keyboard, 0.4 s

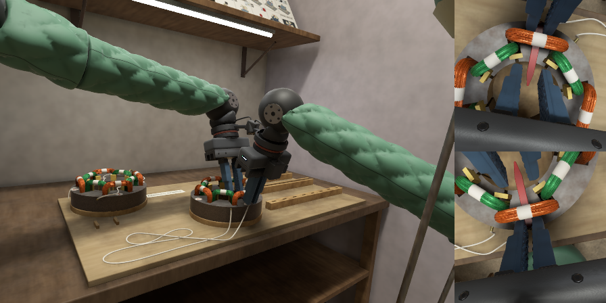R 64 196 606, -20 94 27, 81 0 59, 7. L 27 191 656, 20 94 -28, -81 0 -59, 20. Base. Camera 1115, 1 15 99, 100 -6 0

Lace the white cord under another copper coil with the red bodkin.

R> x7 L> d1 f6 s1
